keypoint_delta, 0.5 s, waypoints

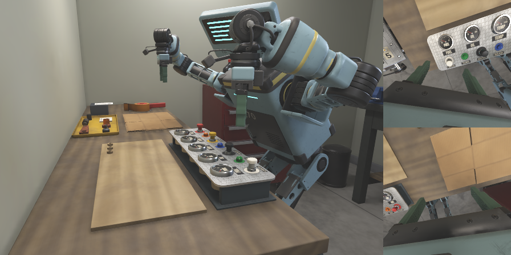R -142 75 1345, 0 100 0, -22 0 97, 110. L 122 128 629, 0 100 0, 23 0 97, 80. Base. Camera 1152, 0 24 97, 100 0 0

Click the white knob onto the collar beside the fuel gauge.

done
